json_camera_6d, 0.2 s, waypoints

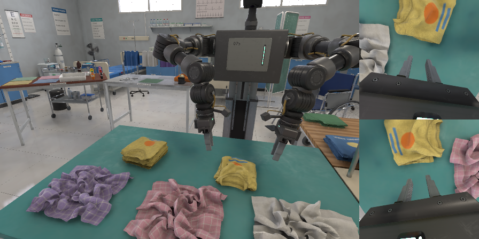R 120 103 799, 16 96 24, -31 28 -91, 34. L 351 129 735, -20 92 34, 30 -27 92, 34. Base. Camera 1277, 0 -93 -37
{"right": {"position": [0.120, 0.103, 0.799], "rotation": [0.937, -0.072, -0.341, -0.309, 0.280, -0.909], "gripper": 0.034}, "left": {"position": [0.351, 0.129, 0.735], "rotation": [-0.934, -0.284, 0.218, 0.296, -0.274, 0.915], "gripper": 0.034}, "base": [0.000, 0.000, 0.000]}

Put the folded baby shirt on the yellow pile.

{"right": {"position": [0.118, 0.086, 0.827], "rotation": [0.942, -0.070, -0.329, -0.292, 0.317, -0.902], "gripper": 0.034}, "left": {"position": [0.374, 0.115, 0.754], "rotation": [-0.941, -0.274, 0.200, 0.283, -0.309, 0.908], "gripper": 0.034}, "base": [0.000, 0.000, 0.000]}
